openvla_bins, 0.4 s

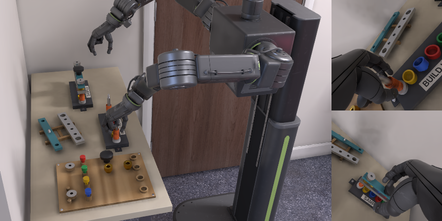R -246 -226 1546, -5 85 53, -96 11 -25, 40, tips 13 13 104, 20 66 105, 5 66 105, -9 34 55, -18 32 50. L -171 66 1387, -5 85 53, 99 -1 10, 26, tips 12 -20 104, 21 -58 106, 5 -58 105, -8 -34 49, -18 -34 44. Base. Camera 856, 4 -85 -53

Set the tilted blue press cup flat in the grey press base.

128 128 128 128 128 128 128 128 128 128 128 128 128 128 128 128 128 128 128 128 128 128 129 112 118 128 128 128 84 128 128 128 127 128 128 128 128 128 128 128 129 128 129 132 128 128 128
